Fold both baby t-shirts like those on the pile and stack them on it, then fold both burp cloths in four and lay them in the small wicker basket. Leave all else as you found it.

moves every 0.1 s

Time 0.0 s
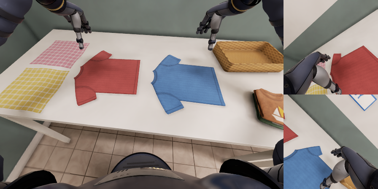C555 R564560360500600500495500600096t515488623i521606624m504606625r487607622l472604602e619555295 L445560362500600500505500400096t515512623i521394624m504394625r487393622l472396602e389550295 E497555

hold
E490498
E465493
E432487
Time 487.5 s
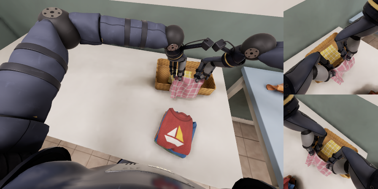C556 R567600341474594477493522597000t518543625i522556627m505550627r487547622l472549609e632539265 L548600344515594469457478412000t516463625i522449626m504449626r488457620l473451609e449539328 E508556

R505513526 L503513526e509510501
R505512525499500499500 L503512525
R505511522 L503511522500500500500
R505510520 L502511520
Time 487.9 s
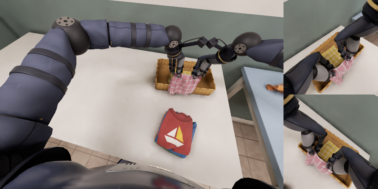C556 R569605351474593475493524597000t518543625i522556627m505550627r487547622l472549609e628541273 L549605354515593467457476413000t516463625i522449626m504449626r488457620l473451609e454544328 E508556

R505510519501500500500 L502510520501500500500
R504510518 L502509519
R504509517502500500500 L502509517501500500500
R504508515 L501508515502500499500
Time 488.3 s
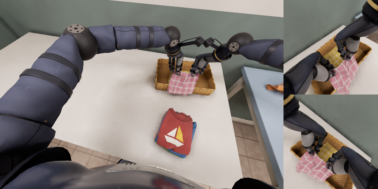C556 R570609359474593476493523597000t518543625i522556627m505550627r487547622l472549609e625543278 L551609362515593468457477413000t516463625i522449626m504449626r488457620l473451609e458548328 E508556

R504507513 L501507513
R503506511502500499500 L501505512502500500500
R503505509 L500505510
R502503505 L500503506
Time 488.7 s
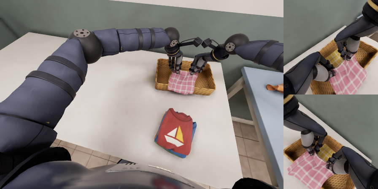C556 R571612363474594478493521597000t518543625i522556627m505550627r487547622l472549609e623545281 L552612367516594470457479412000t516463625i522449626m504449626r488457620l473451609e460551327 E508556

R501501502 L499501503
hold
hold
hold
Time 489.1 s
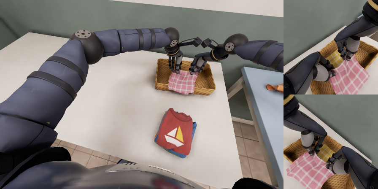C556 R572612364474594478493521598000t518543625i522556627m505550627r487547622l472549609e623545281 L552612368516594470457479412000t516463625i522449626m504449626r488457620l473451609e461551327 E508556

hold
hold
hold
hold
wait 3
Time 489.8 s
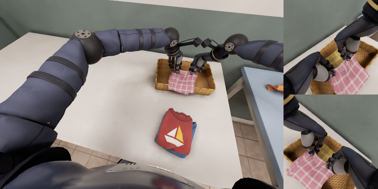C556 R571612364474594478493521598000t518543625i522556627m505550627r487547622l472549609e623545281 L552612368516594470457479412000t516463625i522449626m504449626r488457620l473451609e460551327 E508556

R502501503 L499501503
R502503506501500500500 L500503506501500499500
R502505508 L500505509
R503505509501500500500 L500505510501500500500
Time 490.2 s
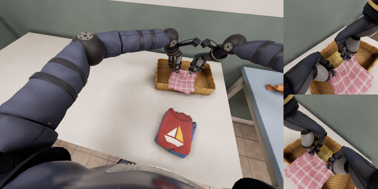C556 R572614367474594479493520598000t518543625i522556627m505550627r487547622l472549609e622546282 L552613370517594471457480412000t516463625i522449626m504449626r488457620l473451609e461552327 E508556

R503506511e494501507 L501506511501500500500
R503507512502500500500 L501507513
R504508514 L501508514502500499500
R504509514502500500500 L501509515503500499500
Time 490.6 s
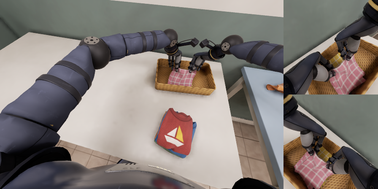C556 R573617372474594481493518598000t518543625i522556627m505550627r487547622l472549609e619548285 L554616376518595473457482412000t516463625i522449626m504449626r488457620l473451609e465555326 E508556

R503510515503500500500 L501510515503500499500
R504510515503500500500 L501510515503500499500
R504510514503500500500 L501510515503500499500
R504510514504500500500 L501511515503500499500
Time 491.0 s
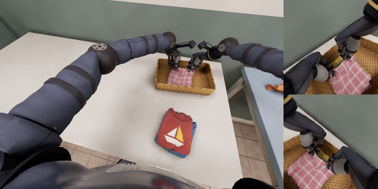C556 R574621378473595485492514599000t518543625i522556627m505550627r487547622l472549609e616551289 L555621382519595476456486411000t516463625i522449626m504449626r488457620l473451609e470559325 E508556

R504511513504501500500 L501511514503500499500
R503510511503501500500 L501511511503500499500
R502510508503500499500 L500510509503500498500
R502509506503500499500 L499509507503500498500
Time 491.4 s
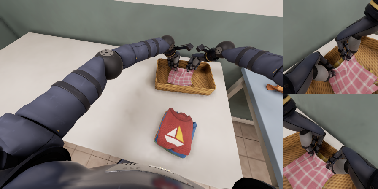C556 R575625383473596489493509599000t518543625i522556627m505549627r487547622l472549609e614555290 L556625387521596480456491411000t516463625i522449626m504449626r488457620l473451609e474563323 E508556

R502508504502500500500 L499507505
R502506503502500500500 L499506504502500500500
R501504502 L499504503
hold
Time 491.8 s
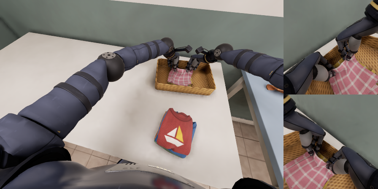C556 R575627384473596491493507599000t518543625i522556627m505549627r487547622l472549609e613557291 L556627388522596482456493411000t516463625i522449626m504449626r488457620l473451609e476565322 E508556

hold
R501500500
L499500500
R501497499 L499497499
R500493497499500500500 L498494498499499500500
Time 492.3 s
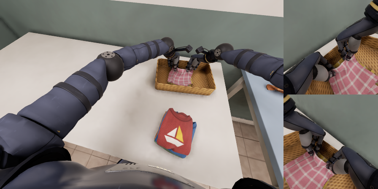C556 R575626384473596491493507599000t518543625i522556627m505549627r487547622l472549609e614557291 L556626387522596481456493410000t516463625i522449626m504449626r488457620l473451609e475565322 E508556

R499490495498500500500m500488493 L497491496498499501500
R499489494498500500500 L497489495498500501500
R500488494498500499500 L498487494498501501500
R500486493498500499500 L498486493498500501500
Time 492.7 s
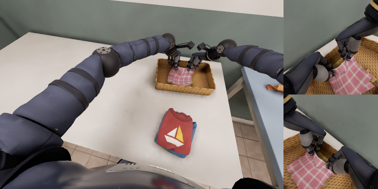C556 R575621381474596488493511599000t518543625i522556627m505550627r487547622l472549609e615554290 L555621385521595478456489411000t516463625i522449626m504449626r488457620l473451609e472562323 E508556

R499485491498500500500 L497485491498500501500
R498485489497500500500 L496484490498500501500
R498483488 L496484489498500501500
R498483487498500500500 L495483488498500501500
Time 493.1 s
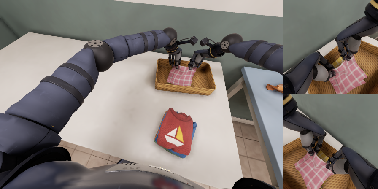C556 R574614376473595485493513599000t518543625i522556627m505550627r487547622l472549609e618549287 L554614380519595476457486411000t516463625i522449626m504449626r488457620l473451609e468557325 E508556

R497483485498500500500e507487492 L495483485498500501500
R497483483498500500500e507486492 L495483484
R496483482498500500500 L494483483499500501500
R495483482 L493483482498500501500
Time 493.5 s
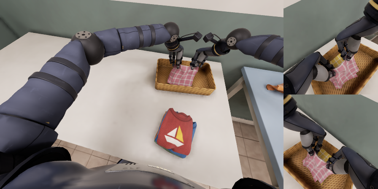C556 R572607369473595483493516599000t518543625i522556627m505550627r487547622l472549609e622544283 L552607372518595474457484411000t516463625i522449626m504449626r488457620l473451609e461552327 E508556

R495483481499500499500 L493483481
R495483481 L493482482
R494483482499499500500 L492482483e484486501
R493482483 L491482483e486485501
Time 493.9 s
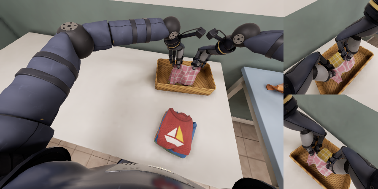C556 R569599361474595482493517598000t518543625i522556627m505550627r487547622l472549609e625540277 L550599364518595474457484411000t516463625i522449626m504449626r488457620l473451609e454546328 E508556

R493481484500500500500 L491482484e486485500
R492482485 L490482485500501500500
R492483485501500500500 L489483486501501500500
R492486485 L490485486
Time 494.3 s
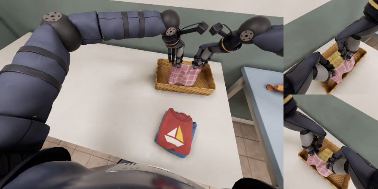C556 R565592354474595483493515599000t518543625i522556627m505550627r487547622l472549609e627536273 L546592358518595475457485411000t516463625i522449626m504449626r488457620l473451609e448541328 E508556

R492488486 L490488486
R492490486 L490491486
R492492486 L491492487
R493494487 L491493487
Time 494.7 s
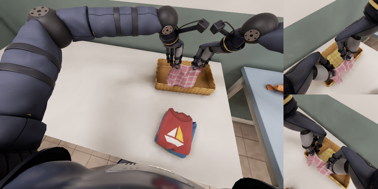C556 R562588348474595483493515599000t518543625i522556627m505550627r487547622l472549609e629534270 L542588351518595475457485411000t516463625i522449626m504449626r488457620l473451609e443538328 E508556

R494495488 L492494488
R495496489e501493495 L493496490
R495497491e501494496 L493497492
R496497492 L494498493
